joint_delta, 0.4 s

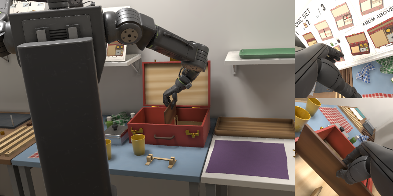R joints 31 58 -47 62 -65 66 82, 461 -396 948, 3 7 -100, 25 97 7, 0, tips 13 31 104, 18 43 106, 1 42 105, -11 40 102, -22 39 91. L joints 122 12 -110 88 86 -69 77, 568 -24 1327, 0 0 -100, -100 0 0, 81, tips 13 10 103, 18 -89 104, 3 -90 105, -11 -90 102, -24 -88 86. Torso joints 924. Base. Camera -1032 -159 1468, 95 -8 -29, -11 -99 -8

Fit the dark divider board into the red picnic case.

R500490499484499499489500t501540473i496468479m503490495r502496498l500499500 L500500500501500500501500
